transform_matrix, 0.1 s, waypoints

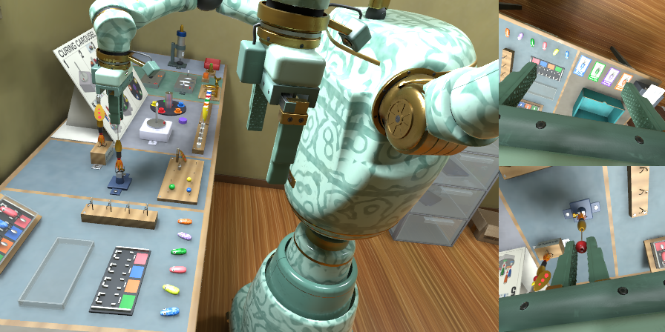R 565 -116 194, 0 0 -100, 17 99 0, 14. L 339 312 382, 0 0 -100, 0 100 0, 110. Base. Camera 456 663 578, -24 -81 -53, -97 18 16
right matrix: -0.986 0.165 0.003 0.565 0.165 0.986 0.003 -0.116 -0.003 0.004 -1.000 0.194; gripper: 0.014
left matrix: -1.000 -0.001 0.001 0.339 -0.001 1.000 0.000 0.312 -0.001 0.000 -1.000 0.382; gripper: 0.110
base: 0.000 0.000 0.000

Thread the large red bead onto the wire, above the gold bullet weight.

right matrix: -0.987 0.159 0.000 0.565 0.159 0.987 0.003 -0.116 0.001 0.003 -1.000 0.194; gripper: 0.000
base: 0.000 0.000 0.001
